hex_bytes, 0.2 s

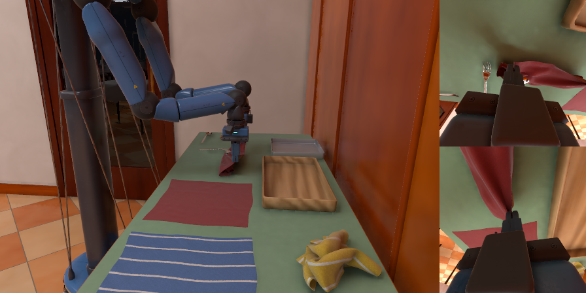R 57 396 1151, -1 100 0, 99 1 -13, 2. L 96 386 1375, 0 100 0, -13 0 -99, 2. Base. Camera 468, 0 29 96, 100 1 0

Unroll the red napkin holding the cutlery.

7FF89689F800800800F6889E80F8D5800800800F5B800800800
